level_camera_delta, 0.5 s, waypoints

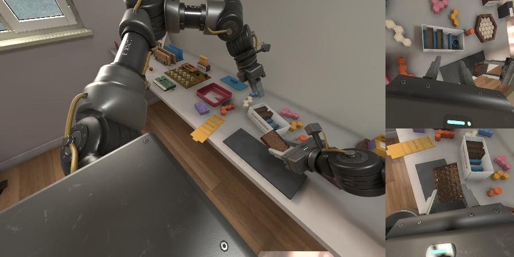R 309 410 276, -14 66 73, 86 -29 43, 53. L 266 324 486, 53 83 -16, 13 -26 -96, 42. Base. Camera 521, 0 75 66, 100 0 0

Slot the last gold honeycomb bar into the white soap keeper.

R478456573533465478495 L442428490476522507500 B500500500
